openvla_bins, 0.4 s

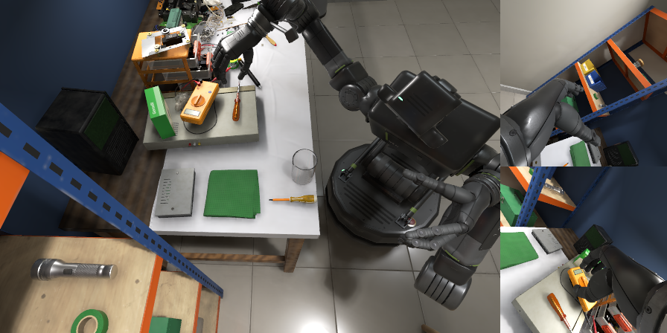R -49 -250 781, -19 56 81, -88 27 -39, 37, tips 15 21 124, 21 73 125, 4 73 125, -12 74 122, -27 76 109. L 285 68 498, -98 -18 13, 21 -89 41, 96, tips 15 12 123, 21 -106 124, 4 -106 125, -13 -107 122, -28 -104 102. Camera 1530, -7 -51 -86

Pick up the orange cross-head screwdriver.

127 125 160 195 121 72 101 128 128 128 128 128 128 128 128 128 128 128 128 128 128 128 128 128 128 128 128 128 255 128 128 128 128 128 128 128 128 128 128 128 128 128 128 128
